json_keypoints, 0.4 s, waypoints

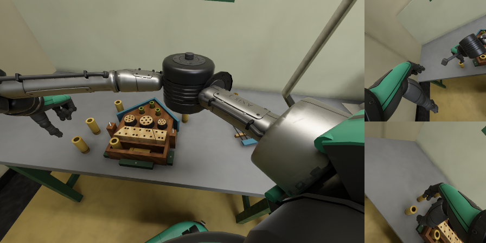R 530 135 158, -1 1 -100, 97 -24 -1, 51, tips 15 14 125, 23 80 125, 6 80 125, -10 40 66, -22 39 59. L 409 331 397, 0 0 -100, -99 16 0, 96, tips 15 12 123, 21 -106 124, 4 -106 125, -13 -107 122, -28 -104 102. Base. Head -28 43. Camera 114 -39 505, 58 -34 -74, -46 -88 4
{"right": {"points": [530.9, 134.2, 277.9, 495.8, 143.6, 158.2, 564.3, 126.4, 157.6], "thumb": [14.6, 14.0, 124.5], "index": [23.4, 79.5, 125.1], "middle": [6.4, 79.7, 125.1], "ring": [-10.1, 40.0, 66.0], "little": [-21.6, 39.0, 59.2]}, "left": {"points": [409.1, 331.0, 516.5, 352.3, 340.2, 396.4, 466.7, 321.4, 396.7], "thumb": [15.1, 12.0, 123.1], "index": [21.1, -105.7, 124.2], "middle": [4.0, -106.2, 125.3], "ring": [-12.5, -106.9, 121.5], "little": [-28.1, -104.4, 102.2]}, "base": [0.0, 0.0, 0.000], "head": [-0.486, 0.750]}

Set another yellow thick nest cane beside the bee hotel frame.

{"right": {"points": [530.9, 132.2, 235.9, 500.4, 140.0, 115.9, 561.4, 124.6, 115.9], "thumb": [15.3, 21.0, 124.4], "index": [23.4, 76.4, 125.1], "middle": [6.3, 75.5, 125.1], "ring": [-10.1, 41.0, 66.0], "little": [-21.3, 39.1, 58.9]}, "left": {"points": [409.1, 330.7, 516.3, 352.2, 339.9, 396.1, 466.6, 321.1, 396.4]}, "base": [0.1, 0.8, 0.000]}
